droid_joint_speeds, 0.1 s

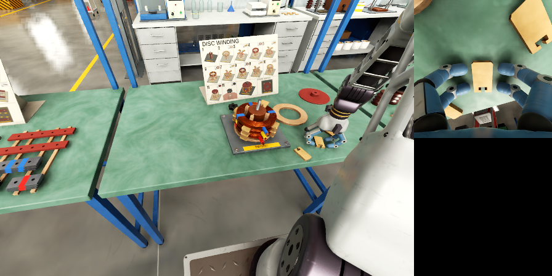R joints 42 39 107 0 34 70, 685 -365 848, 0 0 -100, -38 -93 0, 45, tips 19 -31 131, 18 30 131, -18 31 131, -18 -30 130. Torso joints 402. Base. Camera 294 176 1374, 68 -12 -72, -17 -99 0

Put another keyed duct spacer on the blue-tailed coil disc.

[0.00, 0.00, 0.00, 0.00, 0.00, 0.00, 0.68, 0.000, 0.035, 0.000, 0.000, -0.032, 0.001, 0.000, -0.032, 0.001, 0.000, 0.031, -0.001, 0.000, 0.000, 0.000, 0.00]
